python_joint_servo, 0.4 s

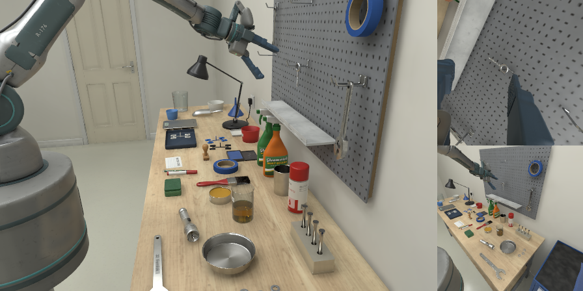R joints 16 37 80 90 -23 -2, 806 -322 533, 68 -60 -42, 46 -9 88, 90. Torso joints 449. Camera -217 -880 644, 73 58 -37, 61 -79 -3
arm.servo_j([0.279, 0.642, 1.402, 1.566, -0.396, -0.034])
arm.gripper.move(0.090)
torso.move(0.449)

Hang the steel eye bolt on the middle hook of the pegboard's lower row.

arm.servo_j([0.238, 0.506, 1.565, 1.559, -0.438, -0.004])
